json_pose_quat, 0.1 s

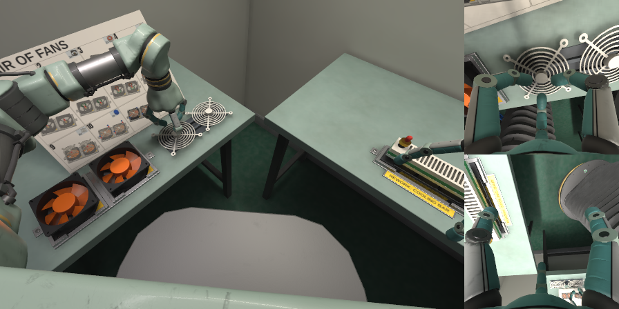R 297 -356 195, 0 0 -100, -24 97 0, 142, tips 0 -82 147, 71 41 147, -71 41 147. L 533 220 54, 0 0 -100, 91 -41 0, 33, tips 0 25 132, 21 -12 132, -21 -12 132. Base. Camera 97 5 542, 57 5 -82, 8 -100 0
{"right": {"position": [0.297, -0.356, 0.195], "rotation": [0.001, -0.119, 0.993, 0.000], "gripper": 0.142, "thumb": [0.000, -0.082, 0.147], "index": [0.071, 0.041, 0.147], "middle": [-0.071, 0.041, 0.147]}, "left": {"position": [0.533, 0.220, 0.054], "rotation": [0.001, -0.840, -0.543, 0.002], "gripper": 0.033, "thumb": [0.000, 0.025, 0.132], "index": [0.021, -0.012, 0.132], "middle": [-0.021, -0.012, 0.132]}, "base": [0.000, 0.000, 0.000]}

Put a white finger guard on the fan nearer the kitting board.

{"right": {"rotation": [0.001, -0.119, 0.993, -0.001]}, "left": {"position": [0.528, 0.216, 0.039], "thumb": [0.000, 0.025, 0.133], "index": [0.021, -0.012, 0.133]}}
